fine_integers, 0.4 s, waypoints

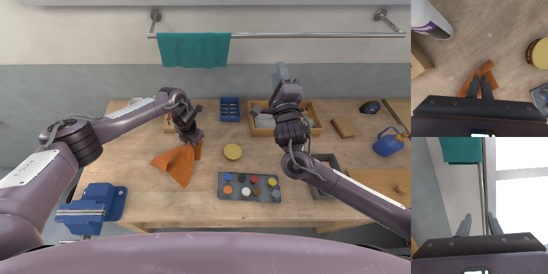R 602 -220 383, 98 0 17, -17 0 98, 37. L 559 55 52, 11 -9 -99, -58 -82 1, 8. Base. Head 0 56. Camera 128 -1 739, 55 0 -83, 0 -100 0
60197,-22028,38341,10787,10772,12812,3695,55935,5459,5157,29417,-9346,2045,790,0,0,0,-6,9782

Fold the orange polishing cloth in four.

60161,-22082,38351,10774,10776,12818,3695,57387,4587,3658,29537,-9382,1557,602,-1,0,2,-9,9781
